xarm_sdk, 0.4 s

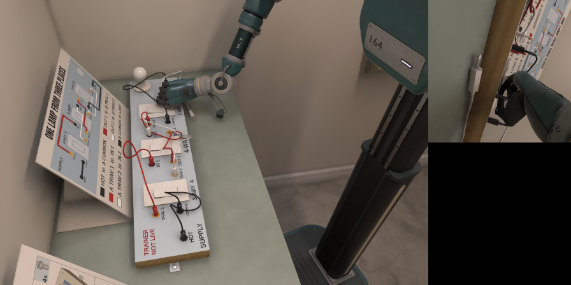R 398 -524 48, 37 -84 -39, 93 37 8, 0, tips 14 37 105, 19 57 108, 6 45 62, -10 43 56, -22 42 51. Base. Camera 609 394 787, -28 -63 -72, -92 39 1
arm.set_servo_cartesian([398.3, -524.3, 47.7, 169.0, 66.4, 101.6])
arm.set_gripper_position(0)
arm.move_thumb(13.9, 36.9, 104.8)
arm.move_index(18.9, 56.7, 108.3)
arm.move_middle(6.5, 45.0, 62.4)
arm.move_ring(-10.1, 42.8, 56.0)
arm.move_little(-21.7, 41.6, 50.5)
base.move(0.0, 0.0, 0.0)

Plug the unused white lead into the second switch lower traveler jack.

arm.set_servo_cartesian([391.7, -522.2, 36.9, 170.5, 66.2, 102.9])
arm.set_gripper_position(3)
arm.move_thumb(20.0, 55.6, 93.2)
arm.move_index(22.6, 36.4, 93.4)
arm.move_middle(6.4, 44.8, 63.2)
arm.move_ring(-10.2, 42.9, 55.9)
arm.move_little(-21.6, 41.6, 50.9)
base.move(0.1, -0.1, 0.0)
